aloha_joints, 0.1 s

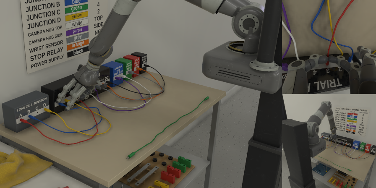R joints -17 63 -2 87 -138 -11 71, 730 207 51, 35 18 -92, -4 98 17, 0, tips 0 -16 158, 30 96 176, 0 7 161, -30 95 176. Torso joints 945. Base. Camera -388 1323 761, 52 -76 -40, -82 -58 3
[-0.295, 1.093, -0.036, 1.522, -2.413, -0.186, 1.243, 0.00, 0.000, -0.016, 0.158, 0.030, 0.096, 0.176, 0.000, 0.007, 0.161, -0.030, 0.095, 0.176, 0.945, 0.000, 0.000, 0.000]

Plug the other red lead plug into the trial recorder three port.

[-0.296, 1.106, -0.049, 1.484, -2.412, -0.225, 1.250, 0.00, 0.000, 0.001, 0.147, 0.030, 0.095, 0.176, 0.000, -0.019, 0.141, -0.030, 0.094, 0.176, 0.945, 0.000, 0.000, 0.000]
